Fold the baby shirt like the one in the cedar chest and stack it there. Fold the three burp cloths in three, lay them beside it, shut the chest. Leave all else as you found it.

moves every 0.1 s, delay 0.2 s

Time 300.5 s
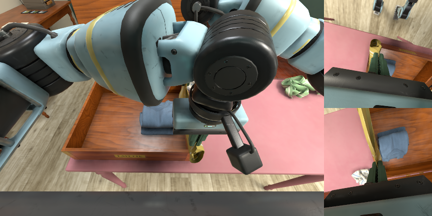C553 R518578334500600499400500499003e588539300 L517578283500600501400500499003e446537301 E500552

B499538500
B500537499
B500536499
B500534500
B500532500
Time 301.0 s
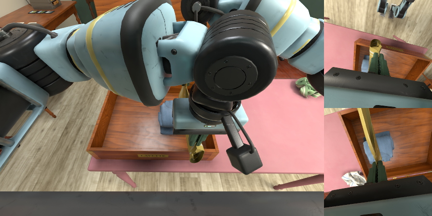C553 R518578334500600499400500499003e586539300 L517578283500600501400500499003e444537301 E500552

B500531500
B499529500
B499527500
B500524500
B500521500
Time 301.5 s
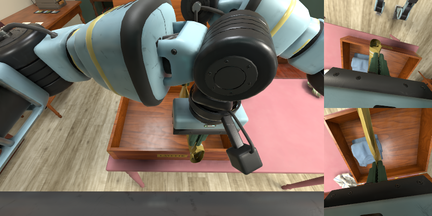C553 R519578334500600499400500499003e587539300 L517578283500600501400500499003e446537301 E500552

B500518500
B500516500
B500513499
B500510499
B500507500
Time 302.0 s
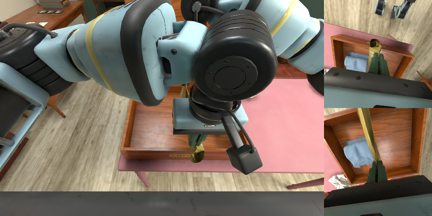C553 R518578334500600500400500499003e586539300 L517578283500600501400500499003e445537301 E500552

B500504501
hold
hold
hold
R500500500500500500500 L500500500500500500500
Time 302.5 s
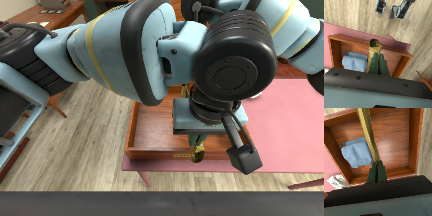C553 R518578334500600500400500499003e586539300 L517578283500600501400500499003e444537301 E500552

hold
hold
hold
R500504516502500500500 L500504515
R500507532504500500500 L500508530
R499513539505500500500 L499513537
